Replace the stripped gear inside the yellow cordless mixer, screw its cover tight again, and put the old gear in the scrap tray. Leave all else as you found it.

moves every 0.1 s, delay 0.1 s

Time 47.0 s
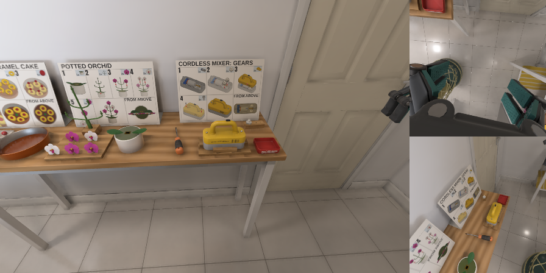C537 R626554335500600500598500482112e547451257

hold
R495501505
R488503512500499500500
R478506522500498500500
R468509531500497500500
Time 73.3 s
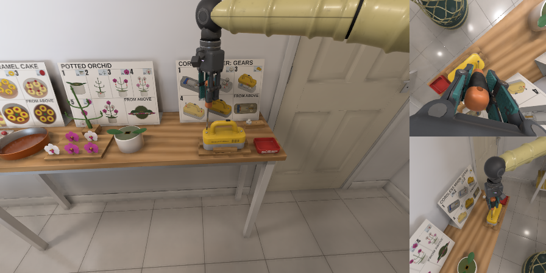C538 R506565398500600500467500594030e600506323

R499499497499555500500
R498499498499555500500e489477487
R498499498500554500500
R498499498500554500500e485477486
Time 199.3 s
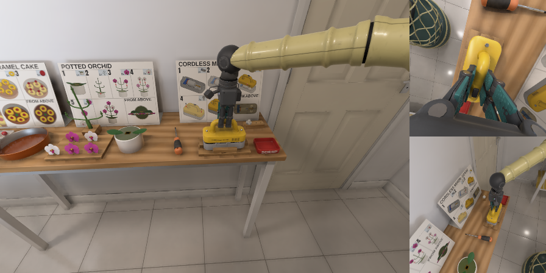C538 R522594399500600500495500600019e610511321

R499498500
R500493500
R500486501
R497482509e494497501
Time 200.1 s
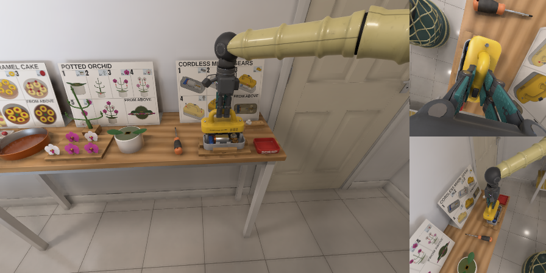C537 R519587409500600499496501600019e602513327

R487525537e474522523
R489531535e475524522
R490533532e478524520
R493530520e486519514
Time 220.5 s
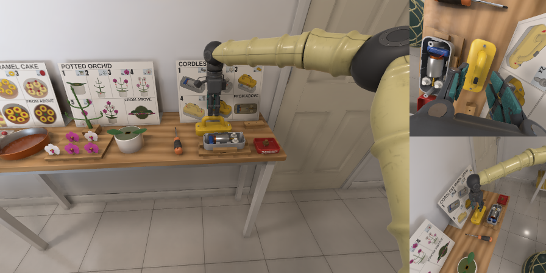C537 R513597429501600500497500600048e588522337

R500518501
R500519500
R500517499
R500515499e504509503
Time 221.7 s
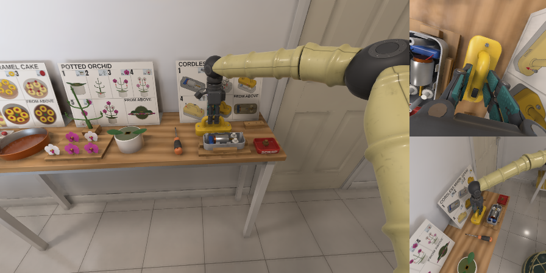C538 R513609429500600500496500600019e589527339

hold
R500498500
R499495500
R499493499
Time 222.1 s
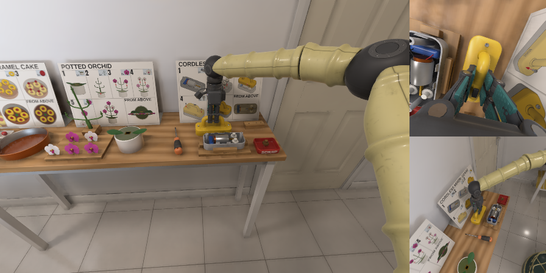C538 R513608429501600500496500600019e589527339

R500493499
hold
hold
hold
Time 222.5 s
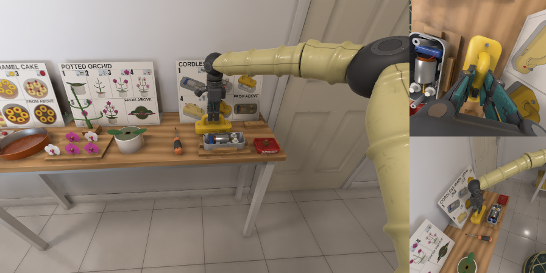C537 R513606429500600500496500600019e589526339

hold
R499491500
R500483498
R504476486
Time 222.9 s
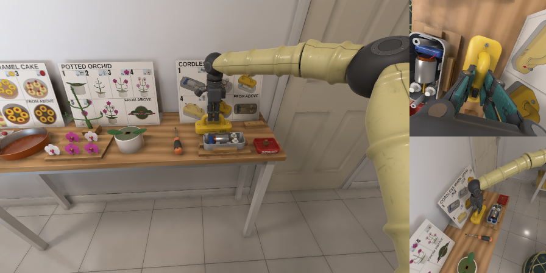C538 R513604429500600500496500600019e589524338

R509472473e523480482
R512468465500500501500
R513470461
R513477459
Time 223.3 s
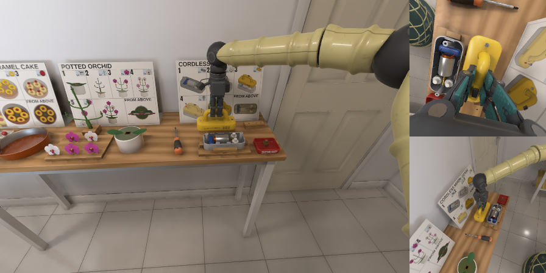C538 R517591415500600501496499600019e599514329

R513485457e529483476
R512496464e525492482
R509506474e518498489
R504514486e509503497
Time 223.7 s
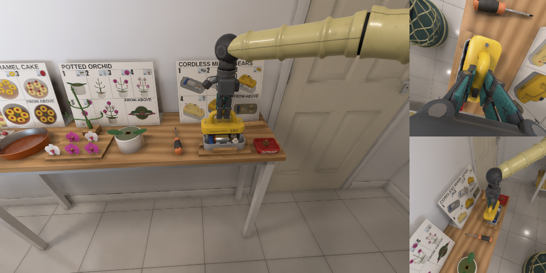C537 R522589400500600501496499600019e610509320

R500515495e503505502
R499513500
R499509500
R500505499
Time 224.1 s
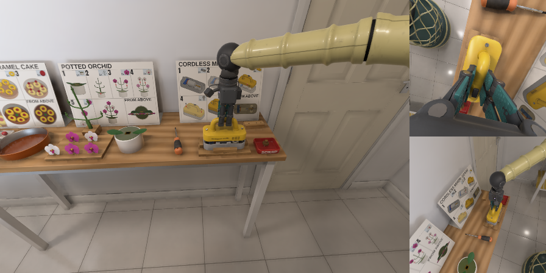C538 R522594398500600500496500600019e610511321

R500503500
hold
R500500502
R499499501
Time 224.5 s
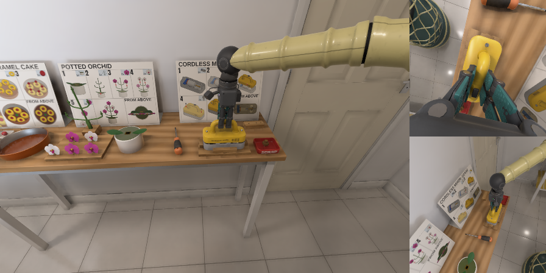C538 R522595399500600500496500600019e610512321

R498499499
hold
R499499498
R501500498
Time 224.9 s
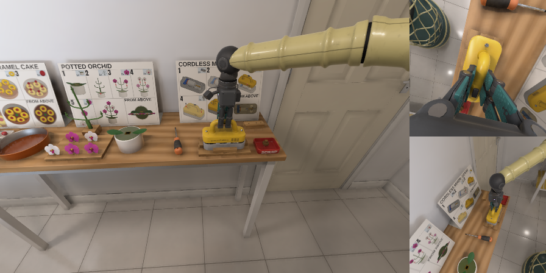C538 R522595399500600500496500600019e610511321

R502500498
hold
R501499500
R501499501
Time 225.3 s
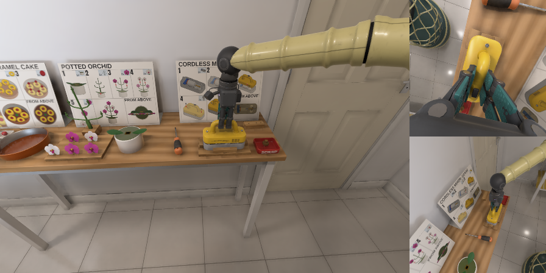C538 R522595398500600500496500600019e611511321

R501500502
R499500502
hold
R498500500
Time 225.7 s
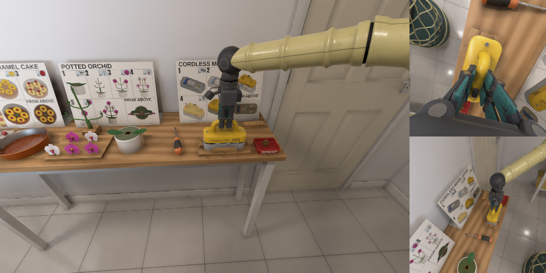C538 R522595399500600500496500600019e610511321

R499500499
R500502499
R500503499
R500503499
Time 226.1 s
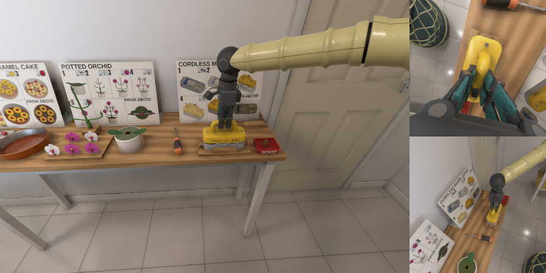C538 R522596399500600500496500600019e610511321

R499502500
hold
hold
hold
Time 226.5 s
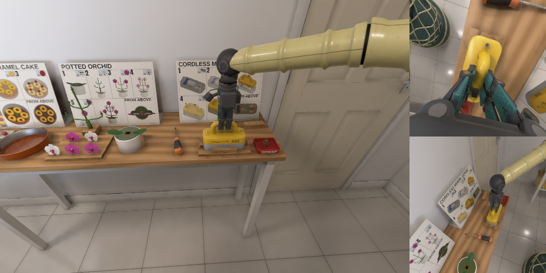C538 R522597399500600500496500600019e610511321

R500500500501500500529
hold
R499500499500500501500
hold
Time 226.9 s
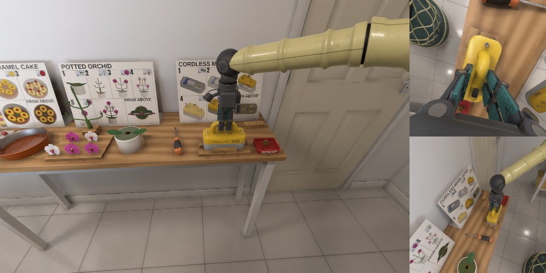C537 R522597399500600501496499600049e610511321

hold
R500500500
hold
hold
R500489500e501499499
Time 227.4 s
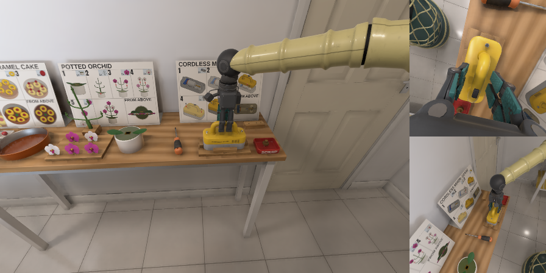C538 R522597398500600500496500600048e611512321

R499478500e499494496
R493469499500505500500e493487495
R484468498500512500500e485482496
R468479497500524500500e471479500
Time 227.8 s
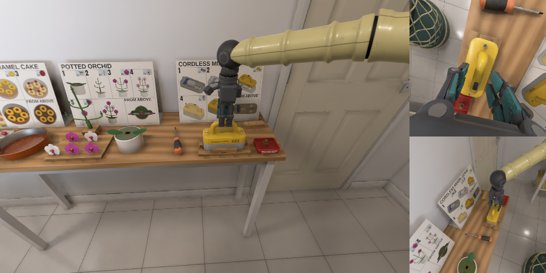C537 R519586398499600501504499600048e608507319

R455494495499535500500e458479505
R449506495499540500500e452482507
R451512496499541500500e451484506
R453519495500542500500e450487506
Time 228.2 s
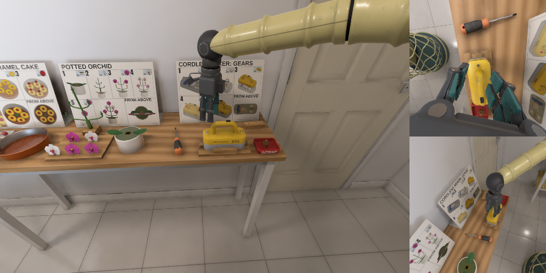C538 R502586397500600500551500586048e589499322

R454524495500542500500e449489505
R454527496500542501500e448492504
R456527496500540501500e449495503
R469527496500528501500
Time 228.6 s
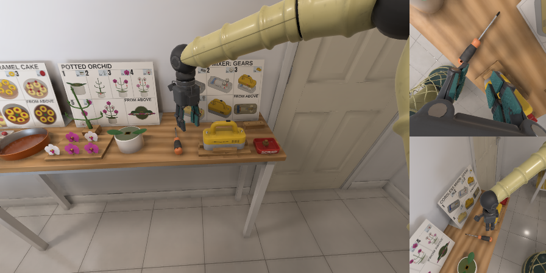C538 R482596396500600500592500540048e566495325

R483527498500516501500
R495521500500507501500
R499515500
hold
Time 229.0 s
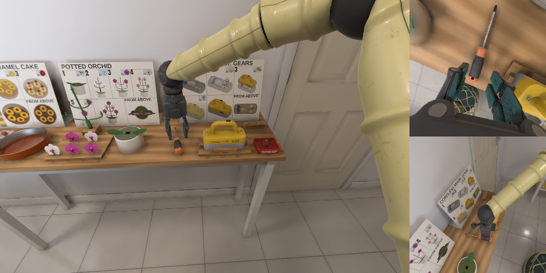C538 R475606395500600500598500519048e559497327

R500502499
hold
hold
R499506500
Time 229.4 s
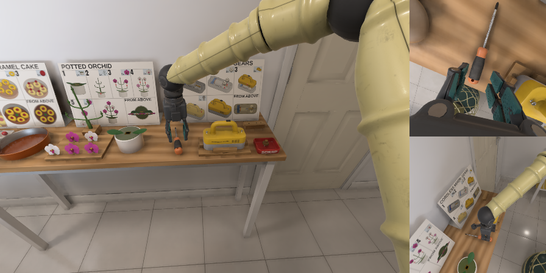C538 R475607395500600500598500519048e559497327

R498514500
R497521500e496510508
R498524500e496512509
R499524500e495511508
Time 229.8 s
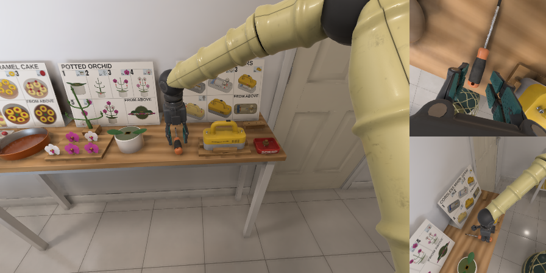C538 R475614395500600500598500519048e558501330

R499520500e495508506
R499514499500501500500e497506504
R500509499e498504503
R500504500e499502501
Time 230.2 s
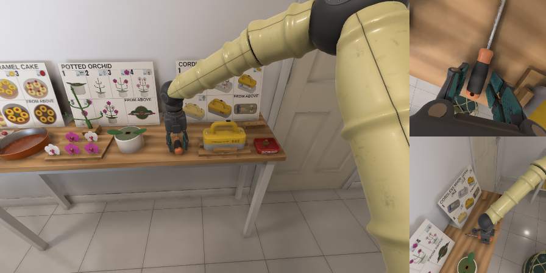C538 R474622395500600500598500519049e556503332

R500501500e500500501
R500500500
R500500500500500500460
R500500500500500500460
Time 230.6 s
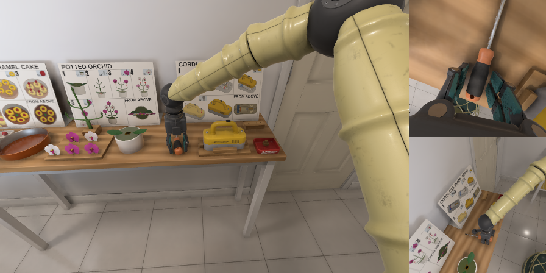C537 R474623395500600500598500519048e556504332

R500499500500500500460
R500499500500500500490
R500500500500500500490
R500500500501500500490
